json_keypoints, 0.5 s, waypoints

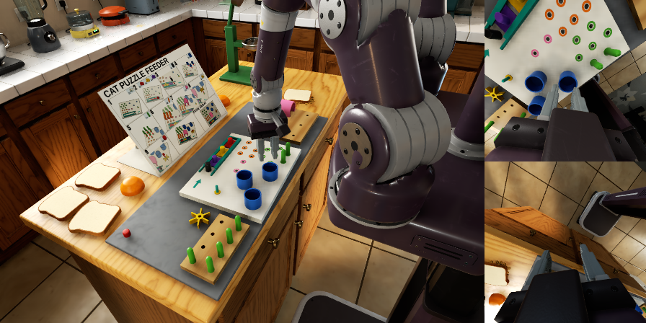R 170 -416 134, -1 1 -100, -63 77 1, 58. L 349 -48 111, 1 -1 -100, -77 -64 0, 27. Base. Camera 56 564 640, 41 -66 -63, -87 -48 -6
{"right": {"points": [171.0, -417.0, 253.7, 195.0, -445.7, 133.2, 145.8, -385.8, 134.1]}, "left": {"points": [347.6, -46.0, 231.3, 330.6, -62.6, 111.4, 366.7, -32.5, 111.3]}, "base": [0.0, 0.0, 0.000]}

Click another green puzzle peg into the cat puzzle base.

{"right": {"points": [170.7, -417.3, 253.8, 194.9, -446.0, 133.4, 145.6, -386.1, 134.3]}, "left": {"points": [366.2, 152.5, 231.6, 349.2, 137.1, 111.5, 385.3, 167.2, 111.7]}}
